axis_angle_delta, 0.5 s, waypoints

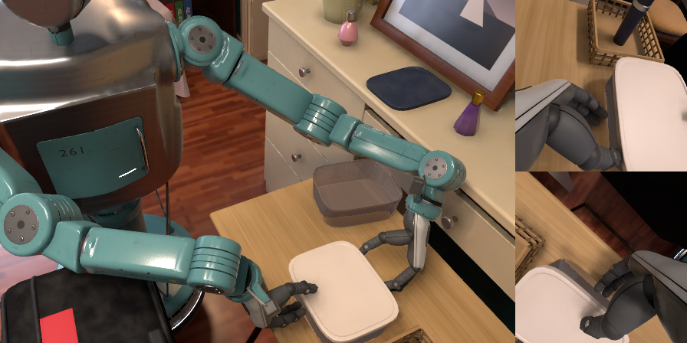R 595 239 786, 3 94 -34, -1 -34 -94, 41, tips 15 20 125, 21 74 126, 4 78 126. L 580 390 764, -27 -81 -53, -82 -9 57, 46, tips 14 -16 124, 22 -78 126, 4 -77 126. Camera 941 -29 1493, -65 33 -69, 44 90 1

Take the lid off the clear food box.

right position: -0.6 1.6 0.0; rotation: 0.99 0.03 0.14 1.9; gripper: 3.9; thumb: 0.0 0.0 -0.1; index: 0.0 -0.1 0.0; middle: 0.0 -0.5 0.1
left position: 0.0 -1.3 0.0; rotation: -0.22 0.92 -0.32 6.4; gripper: 3.0; thumb: 0.9 -0.2 0.0; index: 0.2 0.9 -0.1; middle: 0.0 0.1 -0.1
